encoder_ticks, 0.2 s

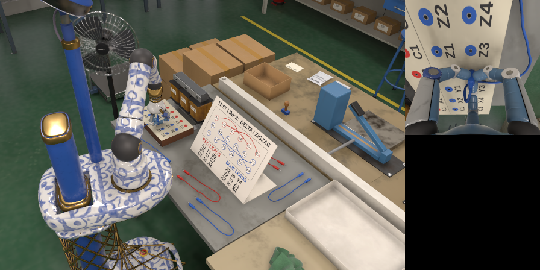R joints -62 46 5 98 -6 35 -94, 260 446 59, 1 1 -100, -97 26 0, 7, tips 0 -12 131, 8 5 130, -10 7 131. Torso joints 585. Base. Camera -17 -1140 1359, 23 72 -65, 95 -30 1
1341,2576,2104,3164,1977,2448,974,7,0,-12,131,8,5,130,-10,7,131,585,0,0,2048

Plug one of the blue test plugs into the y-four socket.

1341,2571,2105,3165,1976,2454,975,28,0,-23,133,20,11,133,-20,11,132,585,0,0,2048
